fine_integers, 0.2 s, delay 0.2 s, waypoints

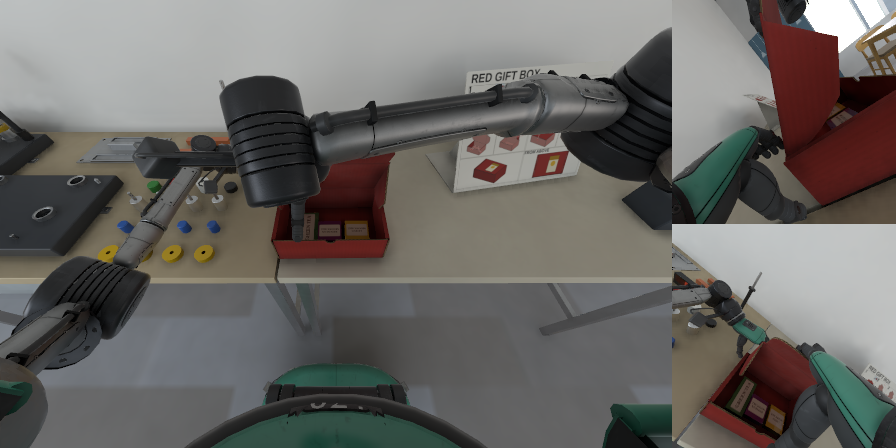R 400 56 1013, 16 -1 -99, 99 1 16, 96, tips 15 -37 106, 21 130 107, 4 130 108, -13 131 104, -31 125 83. L 578 110 850, 5 -50 -86, -9 86 -50, 80, tips 15 1 125, 21 -94 125, 4 -94 125, -12 -94 122, -28 -96 107. Base. Head 0 45. Camera 139 0 1275, 60 0 -80, 0 -100 0
40049,5552,101265,21173,21436,1651,9600,1504,-3660,10616,2123,13012,10691,377,13017,10790,-1258,13090,10445,-3064,12518,8313,57837,11014,84958,-1639,30043,-8135,8019,1492,86,12462,2090,-9439,12544,361,-9426,12530,-1247,-9435,12189,-2768,-9587,10666,0,0,0,9,7849

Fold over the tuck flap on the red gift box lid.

37049,5549,94265,21553,21807,903,9600,1510,-3614,10670,2119,12954,10747,382,13016,10786,-1253,13102,10437,-3098,12537,8275,56839,8813,84758,-950,30193,-8179,8092,1497,77,12464,2087,-9458,12541,358,-9363,12514,-1245,-9453,12187,-2792,-9531,10654,55,12,-1,6,7848
